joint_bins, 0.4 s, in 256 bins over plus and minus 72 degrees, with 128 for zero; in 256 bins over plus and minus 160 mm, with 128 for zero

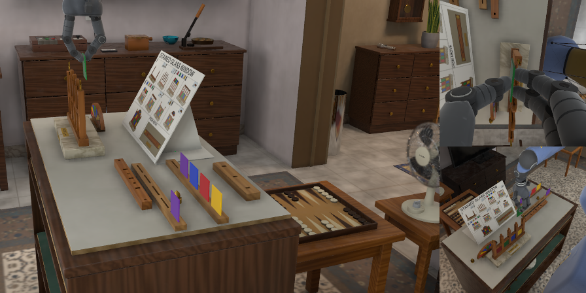R joints 131 37 -114 129 -72 28 0, 572 -145 319, -3 0 -100, -100 0 3, 0, tips 0 -12 176, 15 10 178, -15 9 178. Torso joints 686. Base. Camera 349 -1748 610, 36 87 -34, 93 -37 4

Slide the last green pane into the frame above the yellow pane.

127 125 129 130 130 127 134 0 128 128 128 128 128 128 128 128 128 129 128 128 128
